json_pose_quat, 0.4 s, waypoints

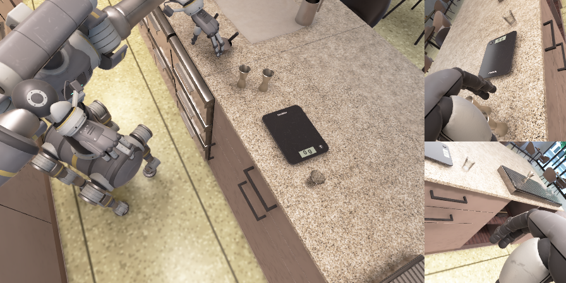R 504 -111 1153, 9 5 -99, 99 14 9, 59, tips 13 3 104, 20 73 106, 5 76 105, -9 34 56, -18 33 50. L 497 334 1143, 0 0 -100, -100 0 0, 81, tips 13 11 103, 20 -89 104, 5 -89 105, -9 -33 56, -18 -33 50. Camera 822 -249 1705, -21 44 -87, 87 49 4
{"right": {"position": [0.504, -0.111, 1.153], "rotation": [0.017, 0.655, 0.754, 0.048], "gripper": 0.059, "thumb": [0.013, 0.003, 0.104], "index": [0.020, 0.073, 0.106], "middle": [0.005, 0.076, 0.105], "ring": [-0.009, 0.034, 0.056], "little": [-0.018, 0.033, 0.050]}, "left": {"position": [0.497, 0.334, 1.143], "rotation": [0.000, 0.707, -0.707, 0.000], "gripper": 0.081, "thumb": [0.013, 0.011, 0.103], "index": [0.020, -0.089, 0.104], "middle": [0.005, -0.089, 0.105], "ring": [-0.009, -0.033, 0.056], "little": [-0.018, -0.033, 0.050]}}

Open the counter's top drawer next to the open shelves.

{"right": {"position": [0.574, -0.065, 1.096], "rotation": [0.037, 0.581, 0.806, 0.107], "gripper": 0.036, "thumb": [0.013, 0.013, 0.105], "index": [0.020, 0.061, 0.106], "middle": [0.005, 0.064, 0.105], "little": [-0.017, 0.033, 0.051]}, "left": {"position": [0.496, 0.334, 1.144], "thumb": [0.013, 0.010, 0.103], "middle": [0.005, -0.090, 0.105]}}
